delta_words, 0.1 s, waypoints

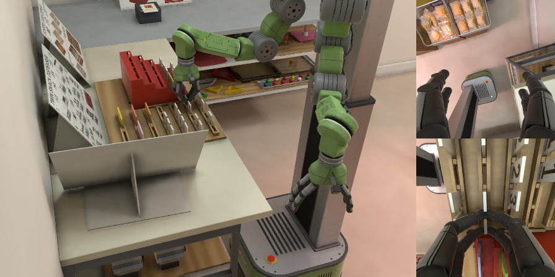R -68 952 1536, 0 100 0, -95 0 -32, 0, tips 19 -7 147, 18 6 147, -18 9 148, -18 -9 147. L 320 901 924, 0 100 0, -100 0 1, 126, tips 18 74 147, 18 -74 147, -18 -74 147, -18 74 147. Base. Camera 1872, 1 60 80, 100 -2 0

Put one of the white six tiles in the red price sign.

R up 20 cw 1 open 1t500510494i500485491m500483490r500517491 L right 0 tipaway 0 B500501500
